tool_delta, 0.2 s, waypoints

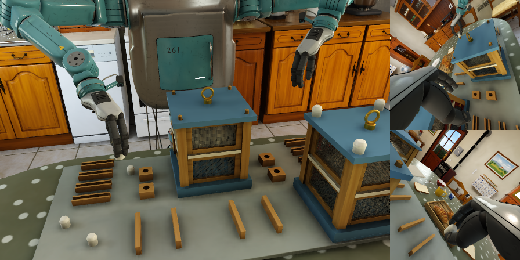R -179 374 602, 16 95 -26, 50 -31 -81, 16, tips 15 29 124, 21 60 125, 3 60 125. L 296 306 847, 0 100 0, 65 0 76, 60, tips 15 -9 125, 21 -84 126, 4 -84 125. Base. Camera 591, -1 48 88, 100 3 0

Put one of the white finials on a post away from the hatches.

R549507473500505483486t501513496i499492497m500496498 L500500500500500500501t500500500i500500500m500500500 B500500500
